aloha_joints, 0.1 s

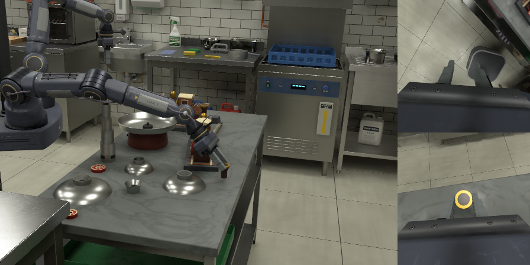R joints 30 73 25 32 -67 34 32, 764 -522 844, 59 -33 -74, -49 -87 0, 32. L joints 4 7 -21 95 -16 71 -11, 381 420 1053, 0 0 -100, 17 -99 0, 38. Torso joints 516. Base. Camera 372 -1928 1441, 20 93 -31, 98 -20 3
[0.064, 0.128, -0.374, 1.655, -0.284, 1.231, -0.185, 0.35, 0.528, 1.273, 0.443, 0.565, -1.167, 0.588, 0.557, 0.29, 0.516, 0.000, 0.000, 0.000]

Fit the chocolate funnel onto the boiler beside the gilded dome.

[0.064, 0.128, -0.374, 1.655, -0.284, 1.231, -0.185, 0.35, 0.521, 1.184, 0.468, 0.600, -1.125, 0.649, 0.502, 0.00, 0.516, 0.000, 0.000, 0.000]
